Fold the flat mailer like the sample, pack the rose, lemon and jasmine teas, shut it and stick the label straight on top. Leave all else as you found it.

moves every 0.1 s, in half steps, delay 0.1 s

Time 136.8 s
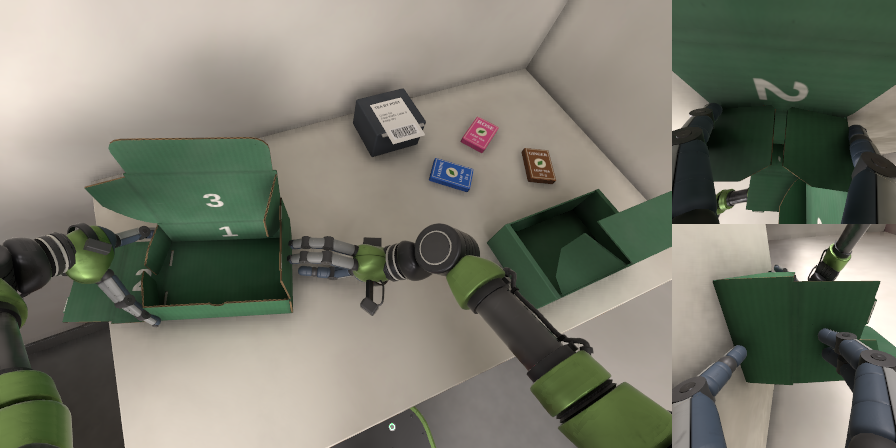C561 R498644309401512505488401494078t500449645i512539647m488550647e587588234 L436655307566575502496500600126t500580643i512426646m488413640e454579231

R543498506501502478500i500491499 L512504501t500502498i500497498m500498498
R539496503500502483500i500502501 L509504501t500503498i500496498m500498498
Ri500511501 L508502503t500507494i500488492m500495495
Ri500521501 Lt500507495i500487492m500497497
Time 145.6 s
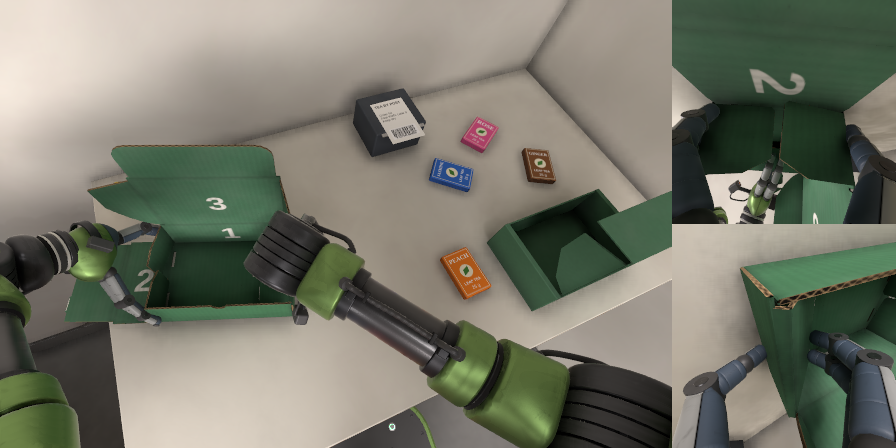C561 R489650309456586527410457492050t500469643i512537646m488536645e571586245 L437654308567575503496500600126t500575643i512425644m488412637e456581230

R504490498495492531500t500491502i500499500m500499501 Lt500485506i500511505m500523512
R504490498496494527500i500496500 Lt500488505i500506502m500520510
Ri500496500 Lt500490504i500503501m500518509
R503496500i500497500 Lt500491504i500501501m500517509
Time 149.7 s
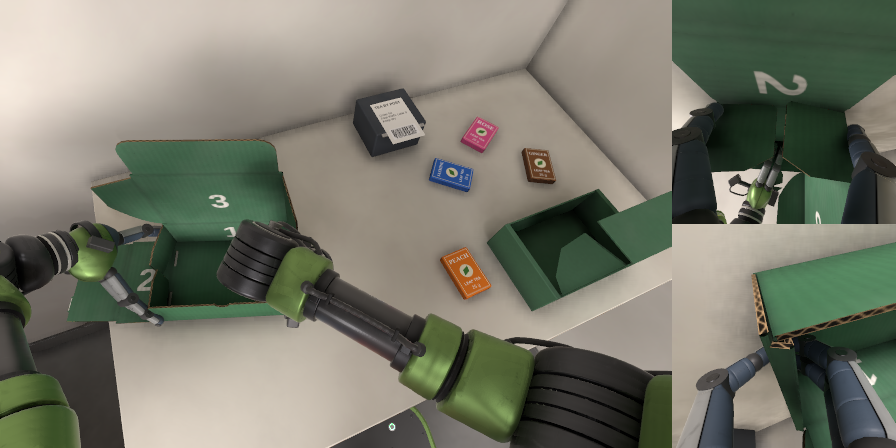C561 R492655309482593531402481499003t500483643i512503641m488505644e558581250 L438653307567574503496500600126t500579643i512427646m488413640e456580230

R500508500498506486500
R501508498499504487500
R501508498
Rm500486495
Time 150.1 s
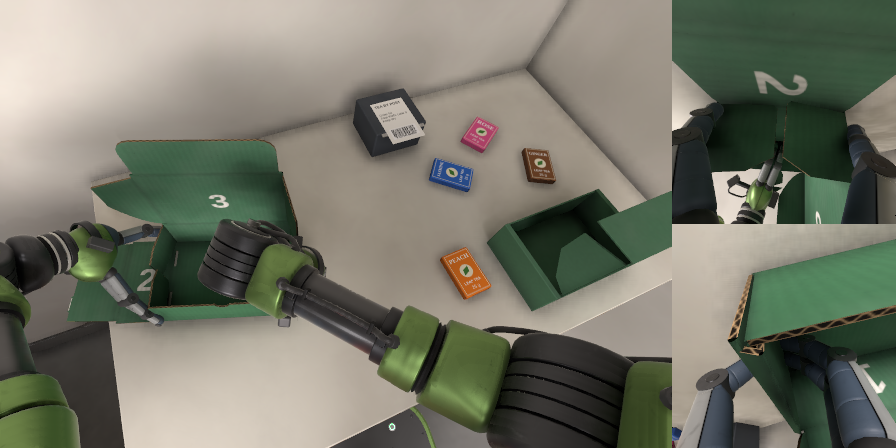C561 R492655309490594531401489502003t500483643i512502640m488505644e554580252 L438653307567574502496500600126t500579643i512427646m488413640e456580230

R503506500498500499500
hold
Ri500481489m500486494
hold
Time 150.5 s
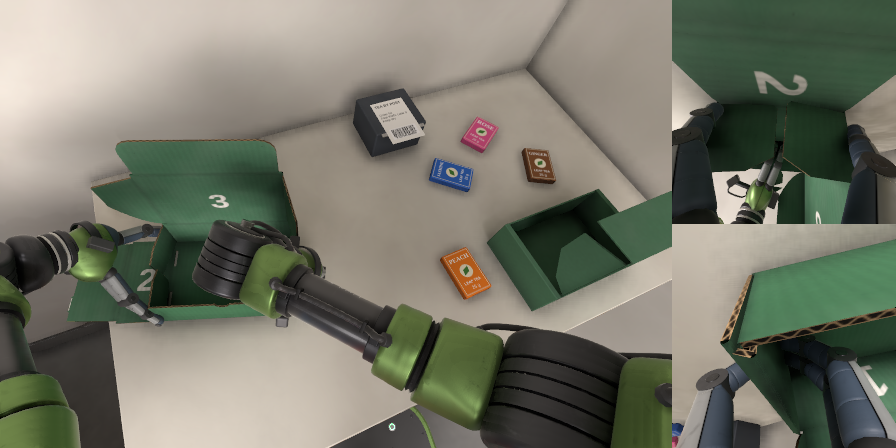C561 R492655309492595531400491502003t500483643i512502640m488505645e553579252 L438653307567574503496500600126t500579643i512427646m488413640e456580230

R503510500
R503514500498502499500
R503520500500502497500t500525488i500481488
R503524500499502494500
R503526500t500526486i500488496m500481489
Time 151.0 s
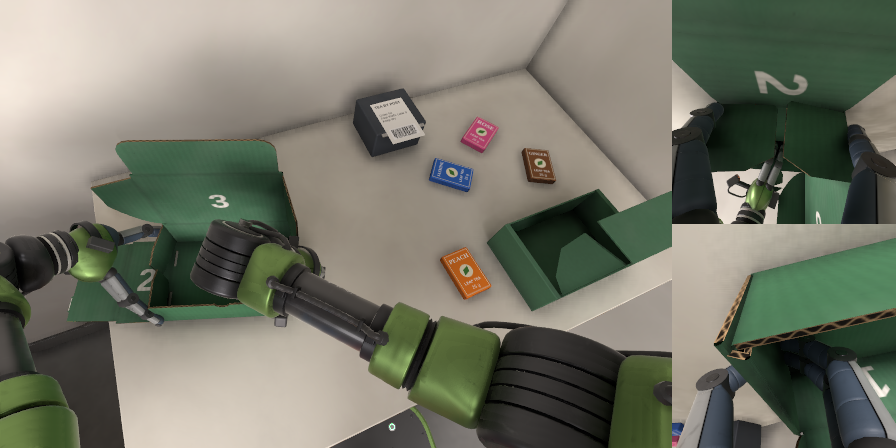C561 R492655309494595532400492504003t500483643i512502639m488505644e551578253 L438653307567575502496500600126t500579643i512427646m488413640e456580230

R504528498
R504528498
hold
hold
R504522498502500504500 Lt500495502m500509505
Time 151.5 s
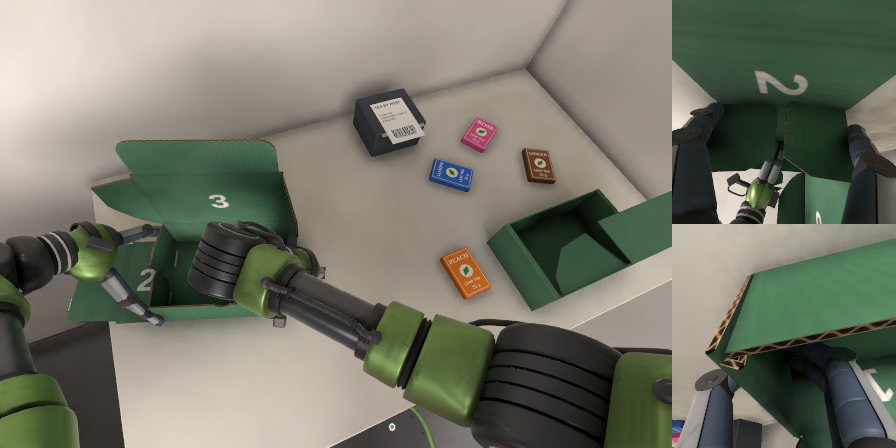C561 R492656309495595532400494504003t500484642i512503641m488505643e550578254 L438653307567575502496500600126t500579643i512427646m488413640e456580230

R504516498504498508500 Lt500498501m500503502
R505512496506498512500 Lt500501500i500499500m500499500
R505508496508498513500 Lt500502499i500498500m500498499
R505504496510498514500 Lt500503498i500496499m500498498
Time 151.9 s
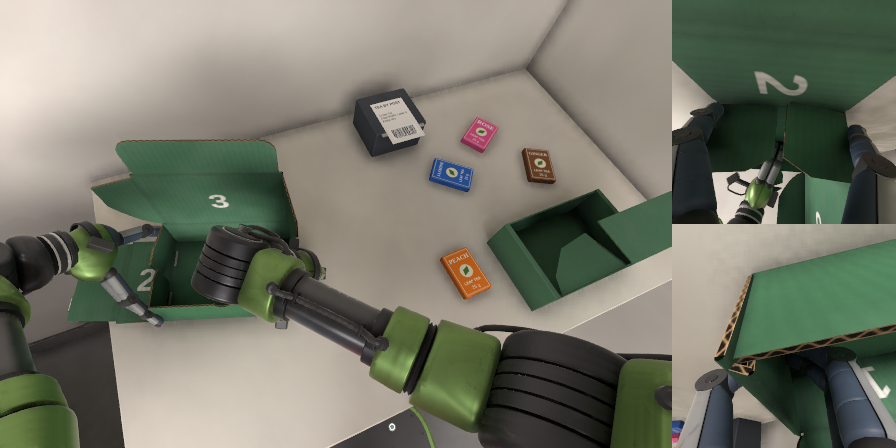C561 R492656309491593535401490502003t500484642i512503642m488506644e554580251 L438654307567574502496500600126t500581643i512427646m488411639e456580230

R505500496511498512500 L501498498t500504497i500495498m500497497
L494494498t500511492i500482488m500493493
R508500499 L485488497t500519486i500471479m500486489
R529498511500496503500t500524488i500485492m500479488 L471476496t500517488i500477484m500489492
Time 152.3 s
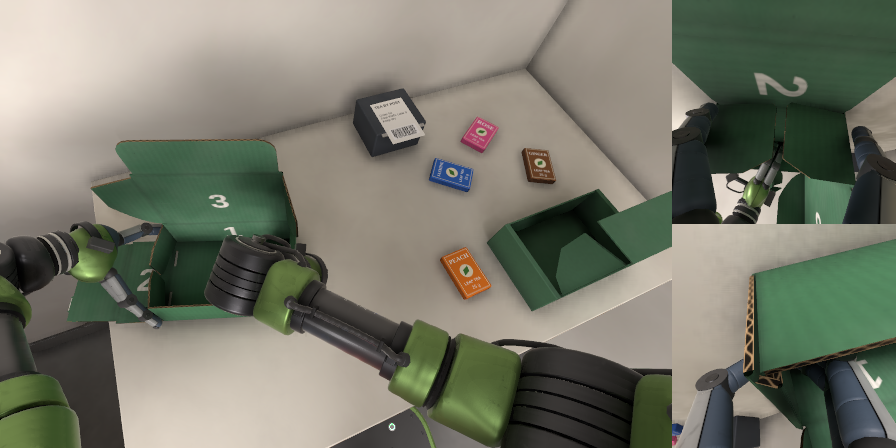C561 R493655309486591539401484500003t500485641i512504642m488507645e558582249 L437653307567574503496500600126t500589637i512415640m488406634e456581229

R556498525500494503500 L466466496t500511492i500488492
R578498535502490501500 L492464497500498500500m500499499
R586498538502490501500 L528472498500494500500
R587498539502488501500 L554480499500492500500
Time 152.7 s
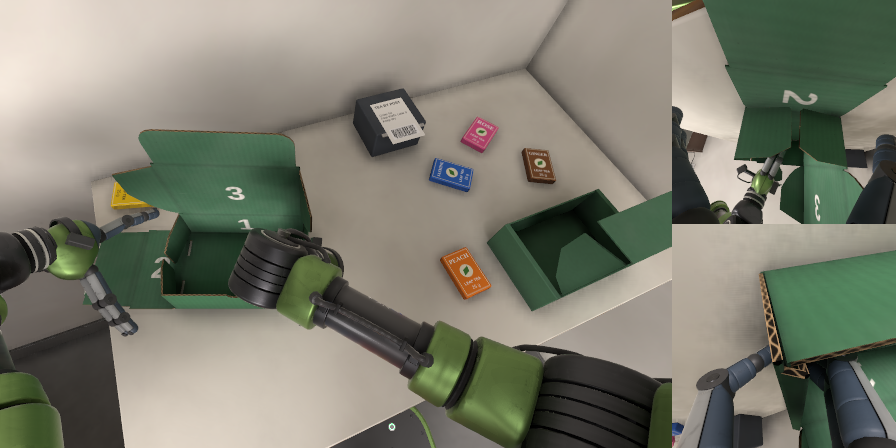C561 R501655314483591538401483496003t500486641i512505643m488506645e567585247 L433649307567574503495500600126t500603627i512398628m488397628e456581228

R587498539502488501500t500523489i500482491 L563482501500492500500
R586500541503488500500 L566482500500492500500
R584500540503490500500 L566482500500492500500
R584500540503490500500 L565484502500492500500
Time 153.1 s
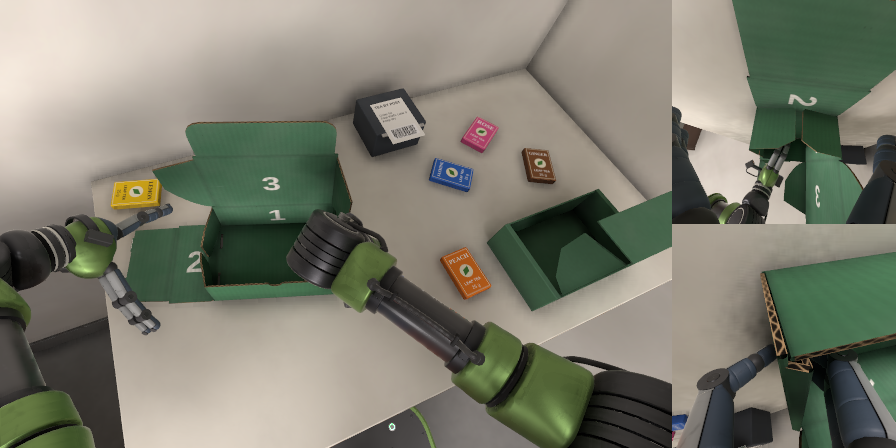C561 R516655320480591537402483490003t500486642i512505643m488506645e576587243 L444645307566575507490500600126t500603627i512397628m488398629e465584222

R586500538503490500500 L563484501501492498500
R586500538502488501500 L565484502501492498500
R586500538500488500500 L566482500501492498500
R584500540501488498500 L566482500500492500500
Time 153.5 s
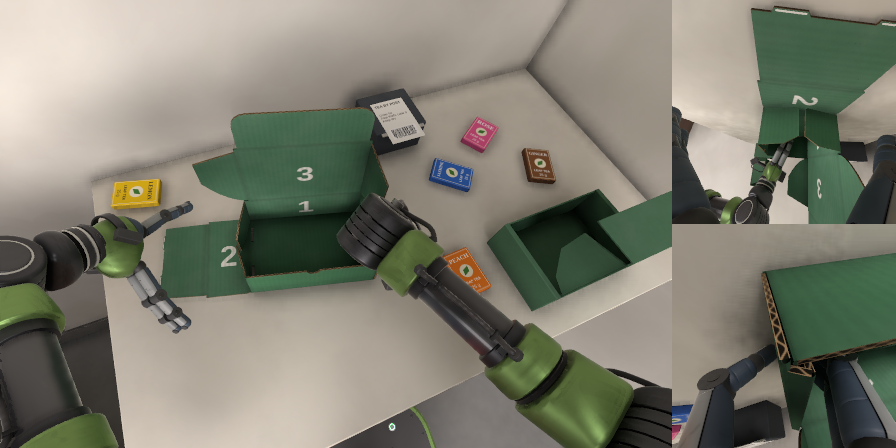C561 R528655327478591536403483484003t500486642i512505643m488506645e581587241 L453643308566574509486500599126t500603627i512397628m488398629e470586217

R581500538503490500500 L564482499500492500500
R564502531503492500500 L564484499500492500500
R545502520 L562484499500492500500
R525500510 L543488498500494500500
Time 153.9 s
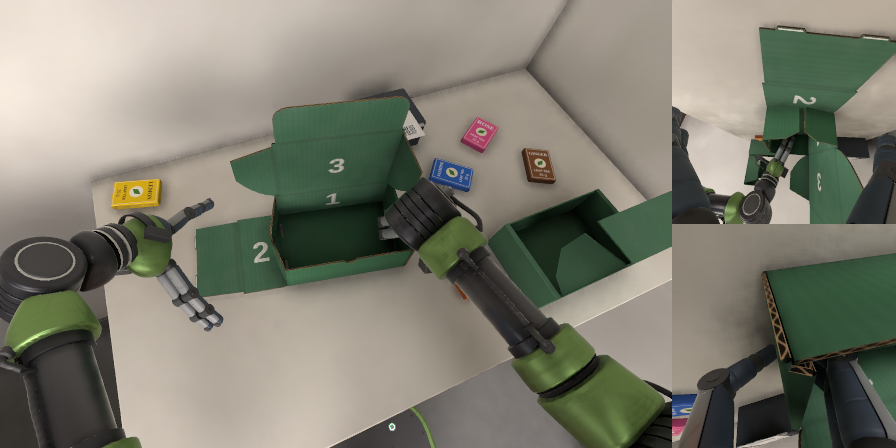C561 R543655333476591534404483477003t500486642i512506643m488506645e585588238 L466640308565575513481500598126t500603627i512397628m488398629e477587209

hold
L507498500
hold
Rt500522489i500481490
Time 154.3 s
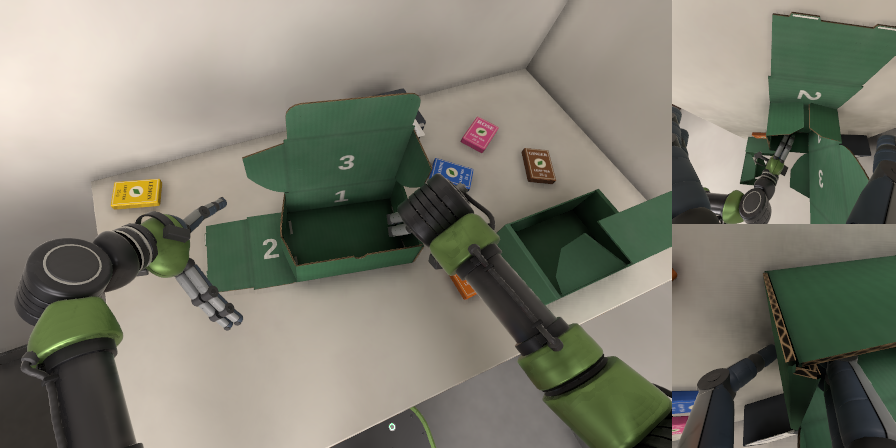C561 R545655334476591534404483477003t500486642i512506643m488506645e585588238 L470639308565575514479500598126t500603627i512397628m488398629e479588208

hold
R500500500502498501500
hold
L502498497
R501500498
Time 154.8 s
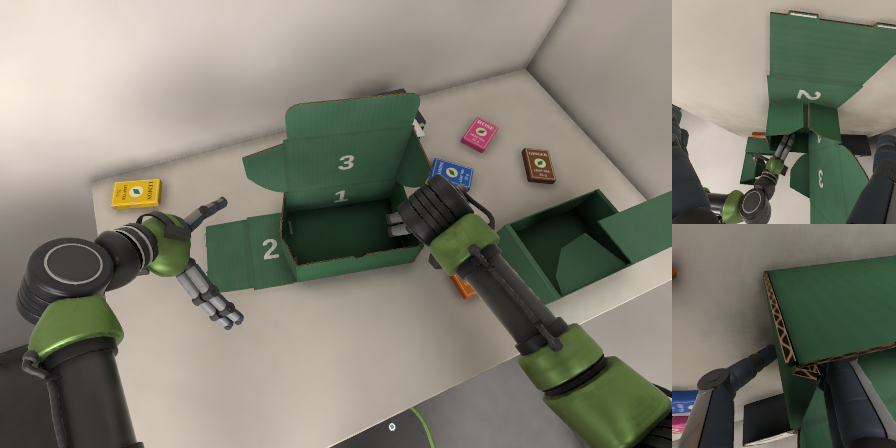C561 R545655334476591534404483477003t500486642i512506643m488506645e585588238 L470639308565575514479500598126t500603627i512397628m488398629e478588208

hold
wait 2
Lt500496503i500504503m500503503
Lt500487510i500513510m500512510
Lt500479515i500522515m500522515
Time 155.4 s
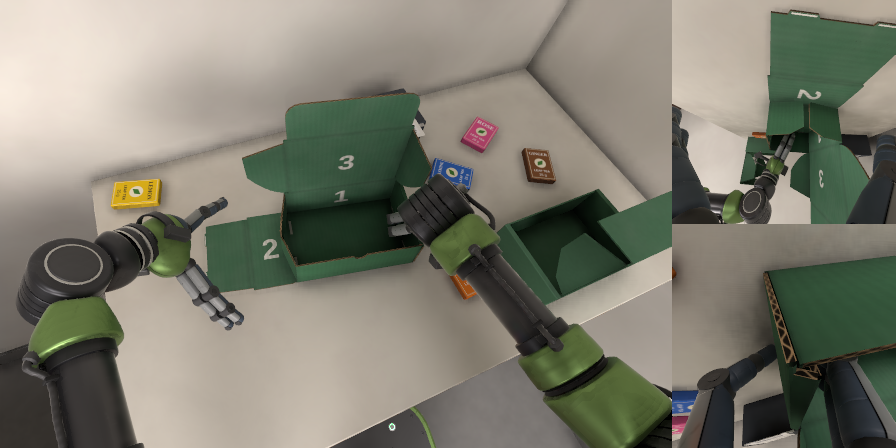C561 R545655334475591534404483476003t500486642i512506643m488506645e585588238 L470639308565575514479500598126t500601629i512400630m488399630e479588208

Ri500480489 Lt500477514i500524514m500524514
Lt500484509i500517509
Lt500491505
Lm500504502
